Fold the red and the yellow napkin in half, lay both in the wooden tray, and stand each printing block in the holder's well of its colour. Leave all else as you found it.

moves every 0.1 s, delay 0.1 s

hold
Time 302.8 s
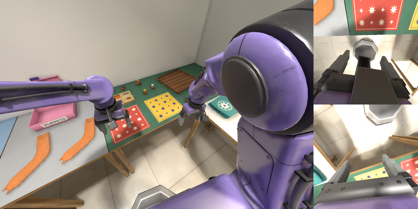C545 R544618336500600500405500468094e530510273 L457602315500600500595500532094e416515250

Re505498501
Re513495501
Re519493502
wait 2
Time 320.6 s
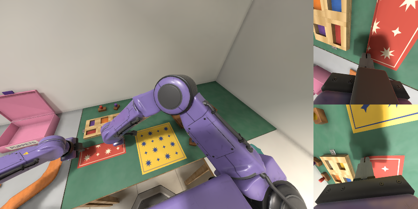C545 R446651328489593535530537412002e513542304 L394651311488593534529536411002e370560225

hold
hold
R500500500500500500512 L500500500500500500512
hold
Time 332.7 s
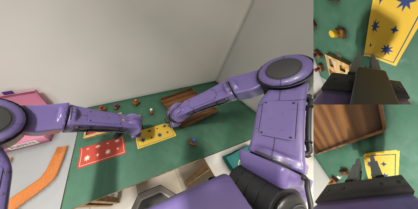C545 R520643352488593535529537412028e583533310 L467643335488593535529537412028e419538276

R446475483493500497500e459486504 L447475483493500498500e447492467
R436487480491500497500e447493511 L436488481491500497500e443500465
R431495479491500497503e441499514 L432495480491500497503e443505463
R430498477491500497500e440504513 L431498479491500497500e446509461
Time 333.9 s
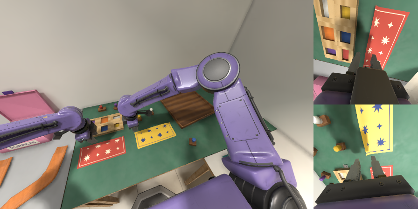C545 R463634335497599510531511405034e534539316 L411634318497599511530511405034e378546241

R450527483491500498500 L450528484491500498500e487521488
R464531488493500498500 L463531488492500498500
R478526493 L477525492
R489516497498500500500
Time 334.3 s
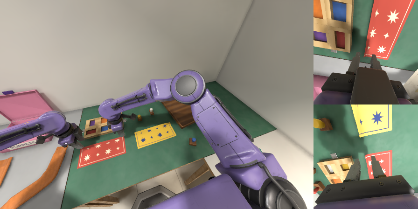C545 R448641330500600501531501405034e521551315 L396641313500600502530502405034e376552239

L496507497
R499502499 L499502499
hold
hold
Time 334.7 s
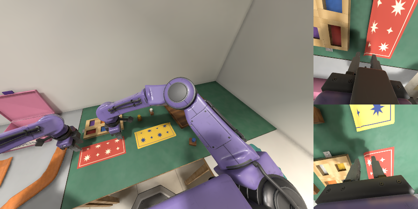C545 R445644329500600500531500405034e520552315 L394644312500600500531500405034e375553239

hold
R501509501500500500496 L500508500500499500496
R501517501 L499516500
R501525501 L499524500
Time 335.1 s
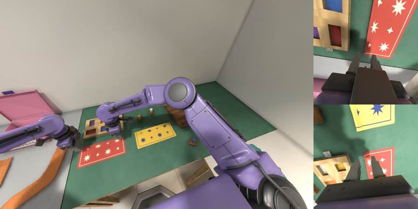C545 R446645329500600500531500405030e519553315 L394645312500600500531500405030e375553240

R501526501500500500490 L499526500499500500490
R500520500 L500520499
R501512499500500500490 L501511499500500500490
R501505498 L501504498
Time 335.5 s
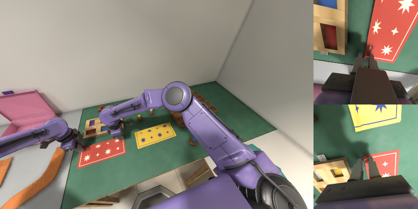C545 R446652329500600500531500405010e518557315 L393652312500600499531500405010e375555242

R501501498500500500490 L501501498500500500490
R501500497 L501500498500500500500
L501500498
hold
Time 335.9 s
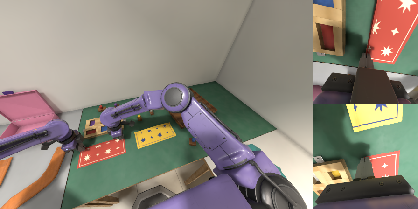C545 R446653329500600500531500405002e518557315 L394653312500600500531500405001e375555242

hold
hold
hold
R501491497 L501491498
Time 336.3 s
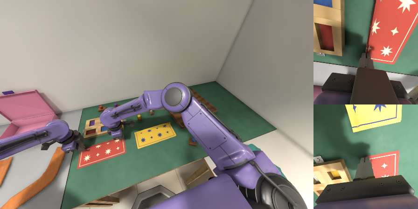C545 R446653328500600500531500405002e518557315 L394653311500600500531500405001e375555242

R502480494 L502480495
R504464489 L504464489e496490477
R506453483 L506453482
R509448473e518461493 L509448473
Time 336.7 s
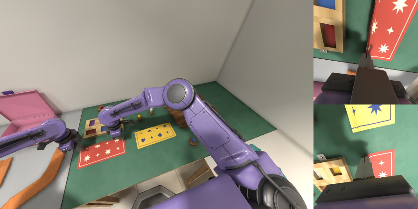C545 R447645326500600500531500405002e520550314 L395645309500600500531500405001e374553236

R512448464 L512448464
R514451457 L514451457
R515452456 L515452456
R512449464 L512449464e497504457
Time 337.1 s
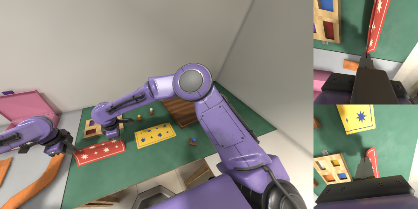C545 R451628313500600501531501405002e526538311 L399627296500600501531501405001e372551221

R508446475 L509447475e498505468
R505450486 L505451486e499505481
R503459493 L502460493e499505490
R501474497 L501474497e499504496
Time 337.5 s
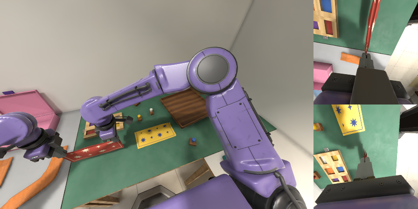C545 R453614309500600500531500405002e531529307 L400614292500600500531500405001e372553213

R500486499 Le499502498
hold
R500498500
hold
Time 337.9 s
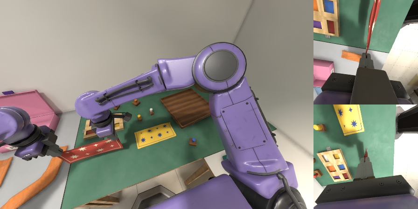C545 R453611308500600500531500405002e532528306 L400611291500600500531500405001e372553213

hold
hold
hold
hold
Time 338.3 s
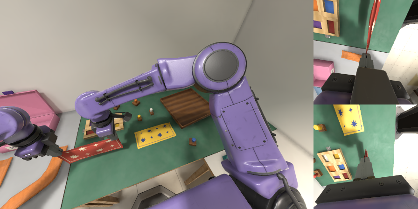C545 R453611308500600500531500405002e532528306 L400611291500600500531500405001e372553213

hold
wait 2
B502500497
B508500485
B516500467
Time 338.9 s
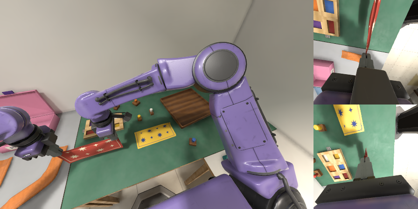C545 R453611308500600500531500405002e532528307 L400611291500600500531500405001e371553215

R501501503 B525499449
L501501505 B532498437
B536498430
B536498430
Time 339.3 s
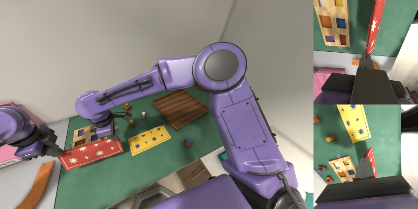C545 R453611308500600500531500405002e534528307 L400611291500600500531500405001e371553218

B533498435
B528498445
B521499460
B511499479
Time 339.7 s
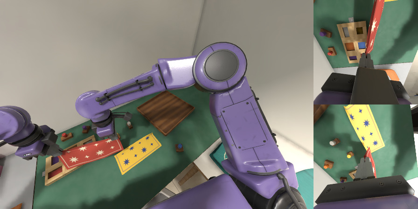C545 R453611308500600500531500405002e533528306 L400611291500600499531499405001e371553215

L500499497
R499499496 L499499495
hold
hold
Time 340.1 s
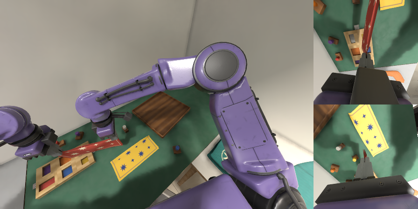C545 R453611308500600500531500405002e532528307 L400611291500600500531500405001e372553213

hold
hold
hold
B500500500
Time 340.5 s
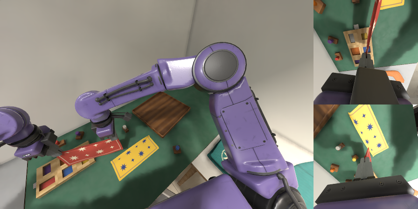C545 R453611308500600500531500405002e532528306 L400611291500600500531500405001e371553212

hold
hold
hold
hold
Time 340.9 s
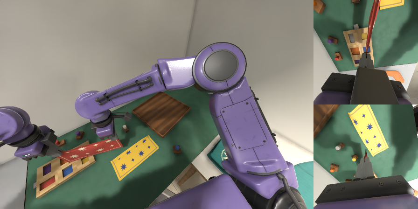C545 R453611308500600500531500405002e532528306 L400611291500600500531500405001e372553212

hold
hold
hold
R501500502 L501500501
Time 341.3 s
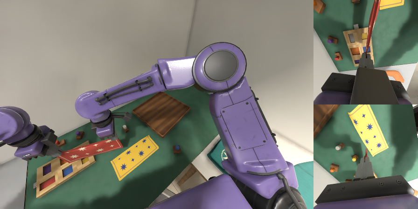C545 R453611308500600500531500405002e532528306 L400611291500600500531500405001e372553212

R505500509501499500500 L506500508501499500500
R510500521503498501500 L512500517503498501500
R517500537505496501500 L522500530506496501500
R524500552508495502500 L531500542508495502500
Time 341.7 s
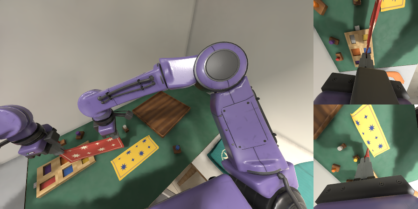C545 R456611315500600503533503406002e534528307 L404611296499600503534503406001e373550216

R530501563509494502500 L537500550510494502500
R532501568510493502500e534506516 L541500555510493502500e521471552
R533501570511493502500e534509517 L542500557511493502500
R533500571511493502500 L543501558511493502500
